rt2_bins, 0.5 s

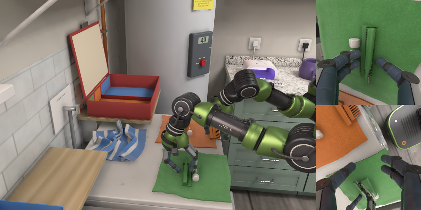R 452 -132 90, 5 -2 -100, -90 42 -6, 49, tips 0 -33 145, 12 32 146, -12 32 147. L 562 14 34, -32 0 -95, 95 -1 -32, 31, tips 0 24 145, 12 -23 146, -12 -23 146. Base. Camera 561 791 628, 11 -90 -42, -99 -13 1

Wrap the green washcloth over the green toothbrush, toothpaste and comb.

0 128 128 128 128 128 128 157 128 128 128 128 128 128 128 128 128 125 123 128 128 150 129 191 128 128 128 128 128 128 128 128 128 128 128 128
